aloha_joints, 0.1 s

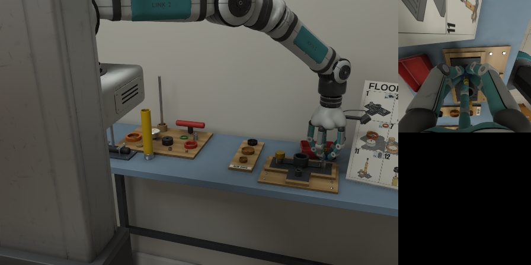R joints 45 83 42 0 55 -165, 565 -501 830, 0 0 -100, -51 86 0, 20, tips 0 -16 146, 17 -6 148, 12 16 146, -10 15 148, -14 -6 147. Torso joints 810. Base. Camera -592 -443 1356, 89 26 -38, 27 -96 -2
[0.780, 1.447, 0.732, -0.004, 0.959, -2.879, 0.13, 0.000, -0.016, 0.146, 0.017, -0.006, 0.148, 0.012, 0.016, 0.146, -0.010, 0.015, 0.148, -0.014, -0.006, 0.147, 0.810, 0.000, 0.000, 0.000]

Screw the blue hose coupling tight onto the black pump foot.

[0.779, 1.445, 0.739, -0.004, 0.953, -2.877, 0.03, 0.000, 0.000, 0.136, -0.009, 0.004, 0.130, -0.002, -0.002, 0.132, 0.006, -0.009, 0.129, 0.009, 0.003, 0.130, 0.810, 0.000, 0.000, 0.000]
